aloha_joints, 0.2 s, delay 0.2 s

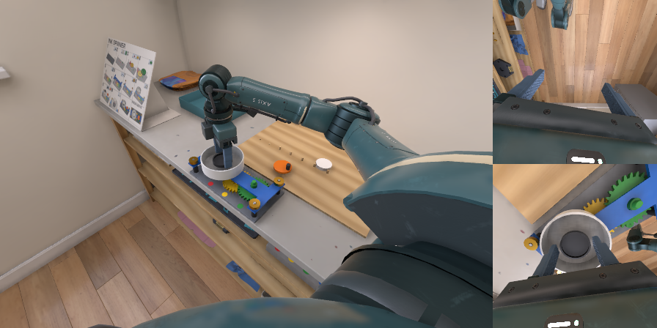R joints 71 46 -64 92 -103 102 142, 503 -262 81, 0 0 -100, -98 18 0, 65. L joints 111 76 -97 139 -76 95 -117, 290 269 150, 0 0 -100, 0 100 0, 110. Torso joints 341. Base. Head -36 42. Camera 97 -49 456, 60 -44 -67, -59 -81 0
[1.936, 1.334, -1.687, 2.428, -1.334, 1.662, -2.042, 1.00, 1.239, 0.806, -1.114, 1.601, -1.801, 1.787, 2.470, 0.59, 0.341, 0.000, 0.000, 0.000, -0.629, 0.730]

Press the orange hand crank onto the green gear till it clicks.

[1.935, 1.335, -1.687, 2.428, -1.335, 1.662, -2.043, 1.00, 1.266, 0.991, -1.074, 1.638, -1.726, 1.820, 1.986, 0.60, 0.341, 0.000, 0.000, 0.000, -0.628, 0.730]
